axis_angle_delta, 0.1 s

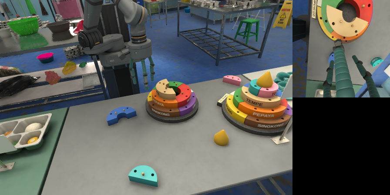R 440 124 181, 1 0 -100, 49 87 1, 87. Base. Camera 1134 49 582, -81 9 -57, 18 98 -10

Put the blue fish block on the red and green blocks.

position: -0.6 -4.9 -1.7; rotation: 0.00 0.10 1.00 3.8
base: 0.0 0.0 0.0
